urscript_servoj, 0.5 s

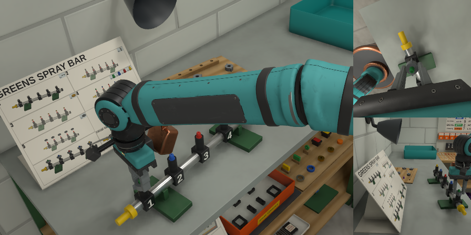R joints -33 -7 114 0 74 115, 489 276 116, -1 -1 -100, 99 14 -1, 30. Base. Camera -133 446 782, 72 -33 -61, -49 -87 -10
servoj([-0.5744, -0.1217, 1.9843, -0.0052, 1.2938, 2.0044])
rq_move(185)
set_base([0.000, 0.000, 0.0000])

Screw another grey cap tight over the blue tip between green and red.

servoj([-0.5743, -0.1249, 1.9781, -0.0040, 1.2973, 2.0096])
rq_move(150)
set_base([0.000, 0.000, -0.0001])
